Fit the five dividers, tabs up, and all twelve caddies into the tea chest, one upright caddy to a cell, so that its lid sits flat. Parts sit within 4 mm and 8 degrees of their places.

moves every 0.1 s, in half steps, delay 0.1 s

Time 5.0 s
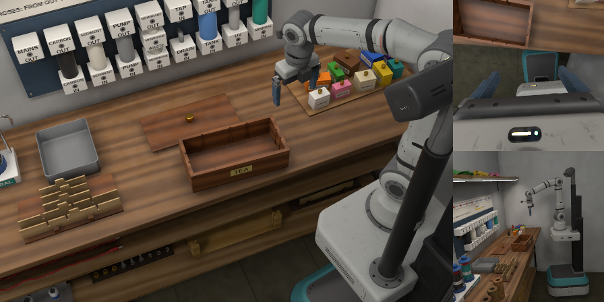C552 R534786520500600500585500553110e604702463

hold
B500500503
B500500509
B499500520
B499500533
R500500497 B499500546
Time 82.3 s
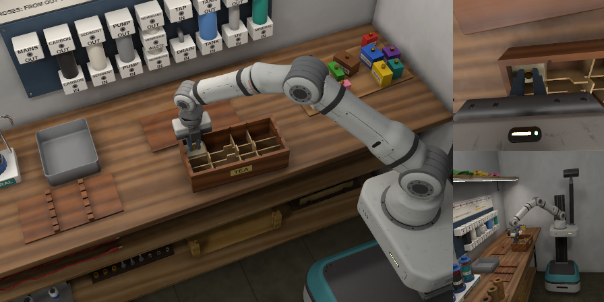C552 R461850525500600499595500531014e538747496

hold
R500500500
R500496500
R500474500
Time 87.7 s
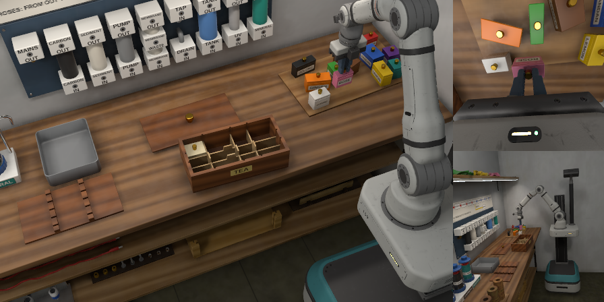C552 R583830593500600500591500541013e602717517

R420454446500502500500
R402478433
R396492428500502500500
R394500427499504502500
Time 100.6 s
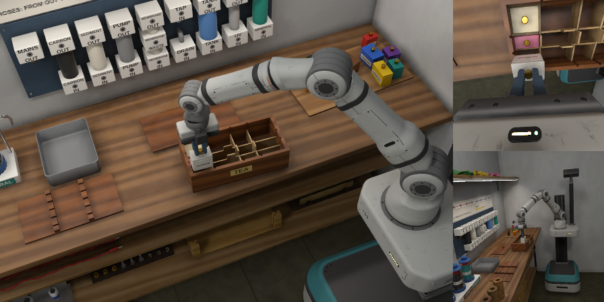C552 R467829504501600499595499532014e549730483

R500512500
R500520500
R500522500
R500524500
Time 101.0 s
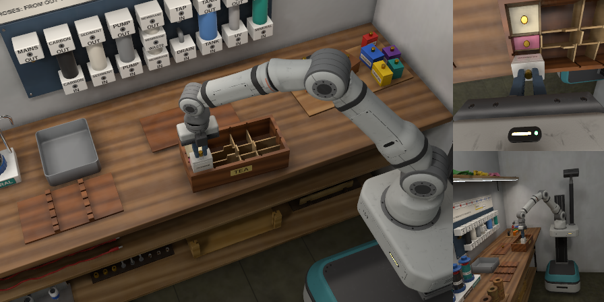C552 R467833504501600499595499531014e548731484

R500522500
R502522501
R502524501
R500526500
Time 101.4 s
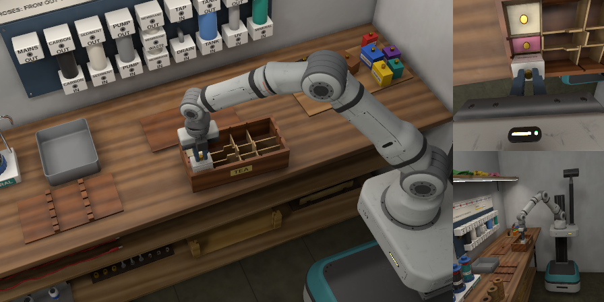C552 R467838504501600499595499531014e546733484

R500526500
R500528500
R500530500
R500534500
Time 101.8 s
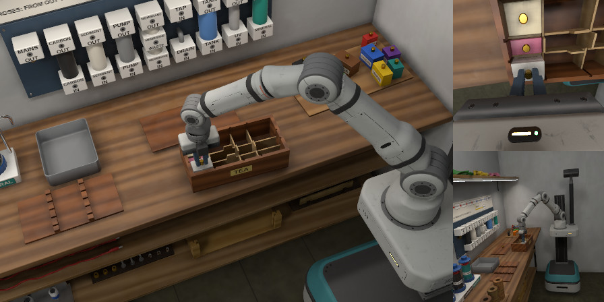C552 R467844504501600499595499531014e544735485

R500532500
R500526500
R501518498
hold
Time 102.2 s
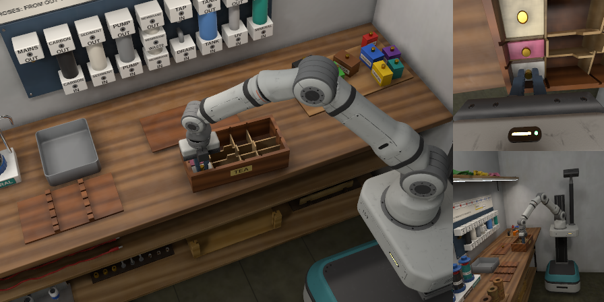C552 R467850504501600499595499531014e542738485

R500502500
hold
hold
R500502500500500500511
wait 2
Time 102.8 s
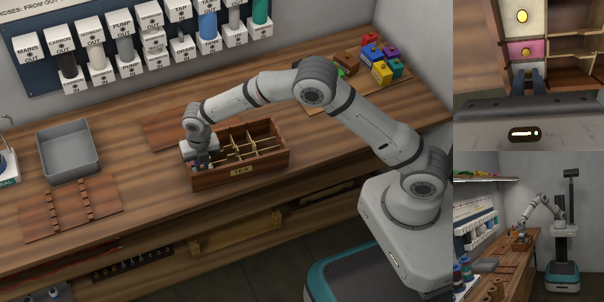C552 R467850504501600499595499531020e542738485

R500498500
R500484500
R500460500
R511440512500502500500
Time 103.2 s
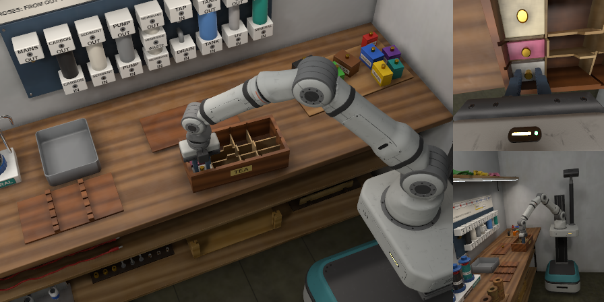C552 R467848504501600499595499531025e543736485

R531432529500508500500
R554444553500514500500
R576468574500520500500
R587488589500522500500
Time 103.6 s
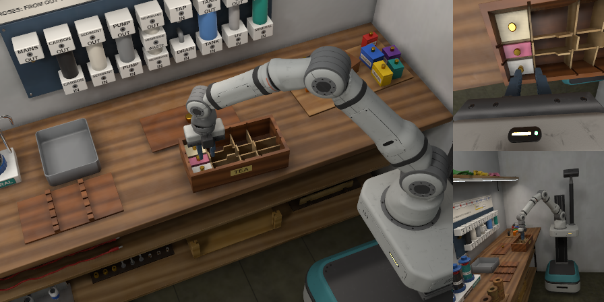C552 R475836512500600499597500524025e553728488

R592498593500524500500
R593500594501526498500
R595500595501526498500
R595500595501524498500
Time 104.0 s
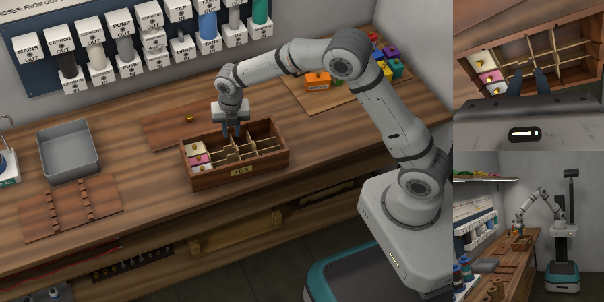C552 R495835531500600499600500507025e564722496

R595500595500524500500
R595502595500524500500
R595500595501526498500
R595500595501526498500
